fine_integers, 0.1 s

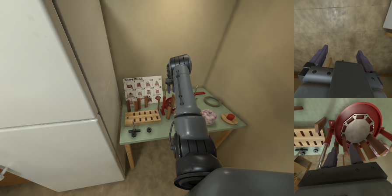R 8 -840 982, -10 20 -97, -92 -40 1, 38. L 350 159 691, 0 0 -100, 0 -100 0, 94. Base. Head -85 37. Camera 167 -87 1465, 6 -80 -60, -100 -8 0
845,-83968,98243,-25156,16575,2939,3846,34989,15922,69136,31407,-3,-6,9400,0,0,0,-14902,6461

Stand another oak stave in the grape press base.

3935,-86202,97543,-24137,18377,2299,3846,34976,15967,69161,31415,-1,-2,9400,-3,-5,2,-14890,6467
